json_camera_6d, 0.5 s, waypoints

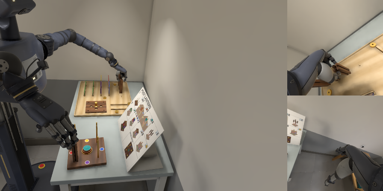R -254 114 549, -11 86 50, 96 23 -18, 96, tips 15 -12 123, 21 106 124, 4 106 125, -13 107 122, -28 104 102. L -183 -126 1562, -11 86 50, -97 1 -22, 16, tips 15 -25 124, 15 -69 125, 6 -43 74, -10 -41 66, -22 -39 59. Base. Camera 817, 11 -86 -50
{"right": {"position": [-0.254, 0.114, 0.549], "rotation": [0.267, -0.461, 0.846, 0.958, 0.225, -0.179], "gripper": 0.096, "thumb": [0.015, -0.012, 0.123], "index": [0.021, 0.106, 0.124], "middle": [0.004, 0.106, 0.125], "ring": [-0.013, 0.107, 0.122], "little": [-0.028, 0.104, 0.102]}, "left": {"position": [-0.183, -0.126, 1.562], "rotation": [0.195, 0.514, -0.835, -0.975, 0.008, -0.223], "gripper": 0.016, "thumb": [0.015, -0.025, 0.124], "index": [0.015, -0.069, 0.125], "middle": [0.006, -0.043, 0.074], "ring": [-0.010, -0.041, 0.066], "little": [-0.022, -0.039, 0.059]}, "base": [0.000, 0.000, 0.000]}

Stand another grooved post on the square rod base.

{"right": {"position": [-0.254, 0.114, 0.548], "rotation": [0.267, -0.461, 0.846, 0.958, 0.225, -0.179], "gripper": 0.096, "thumb": [0.015, -0.012, 0.123], "index": [0.021, 0.106, 0.124], "middle": [0.004, 0.106, 0.125], "ring": [-0.013, 0.107, 0.122], "little": [-0.028, 0.104, 0.102]}, "left": {"position": [-0.183, -0.127, 1.561], "rotation": [0.195, 0.514, -0.835, -0.975, 0.009, -0.223], "gripper": 0.009, "thumb": [0.015, -0.030, 0.124], "index": [0.015, -0.062, 0.126], "middle": [0.006, -0.043, 0.075], "ring": [-0.010, -0.041, 0.065], "little": [-0.021, -0.039, 0.059]}, "base": [0.000, 0.000, 0.000]}
